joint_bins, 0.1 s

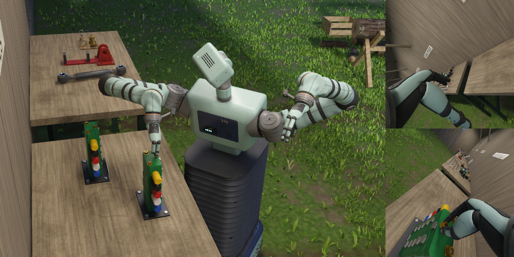R joints 117 69 -69 115 112 -84 71, 521 -84 236, 1 -1 -100, 85 52 1, 2, tips 12 28 105, 14 48 105, 5 38 58. L joints 81 136 -24 118 136 -73 49, 421 363 399, 33 0 -94, -94 0 -33, 81, tips 13 11 103, 20 -88 105, 5 -90 105. Torso joints 122. Base. Camera 1702 627 1157, -78 -37 -51, -45 89 4

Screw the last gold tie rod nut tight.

128 128 128 128 128 128 128 19 128 126 128 128 130 128 128 128 128 128 128 128 128 128 128 128 255 128 128 128 128 128 128 128 128 128 128 128 128 128
